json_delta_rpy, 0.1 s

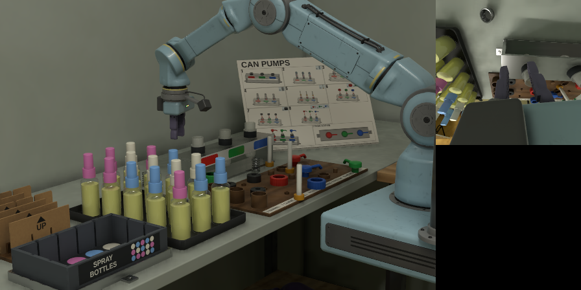R 717 87 916, 3 1 -100, 36 -93 1, 30. Base. Camera -595 1309 1298, 67 -71 -22, -73 -69 -2

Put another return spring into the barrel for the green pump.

{"arm": {"position": {"x": 10.5, "y": 15.5, "z": -14.6}, "rotation": {"roll": 0.7, "pitch": -1.3, "yaw": -1.6}}}
